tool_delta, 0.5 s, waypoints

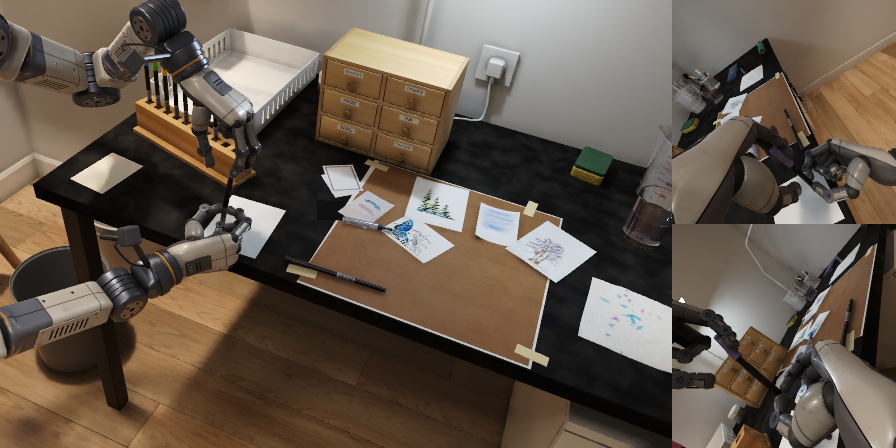R -108 635 775, 14 -9 99, 99 -1 -14, 0, tips 19 35 108, 19 53 108, 7 45 62, -10 43 56, -22 42 51. L -116 546 772, 2 99 -11, -95 5 31, 29, tips 15 -26 124, 24 -70 125, 5 -70 125, -10 -40 64, -22 -40 58. Camera 712, 7 64 76, 99 -11 0

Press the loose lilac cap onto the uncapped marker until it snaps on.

R500500500500500500500t498505497i501494496m500500500r500499500l501500500 L504491468491498500498t500500500i498503500m502501501r500500501l500501502
